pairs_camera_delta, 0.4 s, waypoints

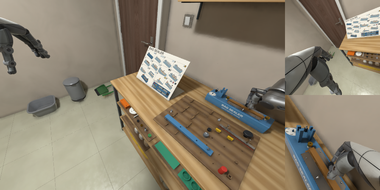R 650 60 687, 1 75 66, 49 -58 65, 4, tips 17 36 122, 18 66 123, 7 47 73, -11 45 65. L -373 -113 373, 0 76 64, -6 64 -76, 104, tips 9 10 133, 25 -112 135, 6 -113 135, -11 -113 131. Base. Camera 569, 0 -76 -65

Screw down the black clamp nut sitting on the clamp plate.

R: position x=-1 y=+1 z=+3 rotation rx=+0.2 ry=+41.5 rz=+34.6 grip=-4 thumb thumb_x=+0 thumb_y=+4 thumb_z=-1 index index_x=+0 index_y=-3 index_z=-1 middle middle_x=+0 middle_y=+0 middle_z=+1 ring ring_x=+0 ring_y=+0 ring_z=+0 | L: position x=+0 y=+0 z=+1 | base forward=+0 left=+0 turn_left=+0.0
